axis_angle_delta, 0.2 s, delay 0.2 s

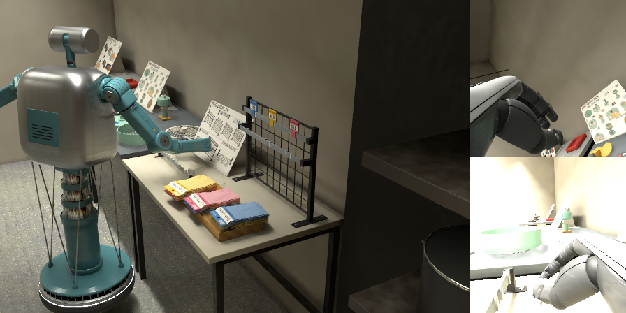R 465 -271 49, -18 78 -59, 84 44 32, 1, tips 15 34 124, 16 57 125, 6 44 66. L 448 476 331, 82 0 -58, -58 1 -82, 13, tips 15 -33 124, 22 -61 126, 4 -61 125. Base. Camera -1660 -1629 1005, 84 40 -37, 43 -90 0

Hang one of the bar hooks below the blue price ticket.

right position: -1.7 -3.8 6.8; rotation: 0.01 -0.11 -0.99 5.9; gripper: 0.0; thumb: 0.0 1.4 -0.5; index: 0.2 -1.1 -0.4; middle: 0.0 0.0 -0.2
left position: 0.0 0.0 0.0; gripper: 1.3; thumb: 0.0 -0.1 0.0; index: 0.0 -0.1 0.0; middle: 0.0 0.0 0.0
base: 0.0 0.0 0.0
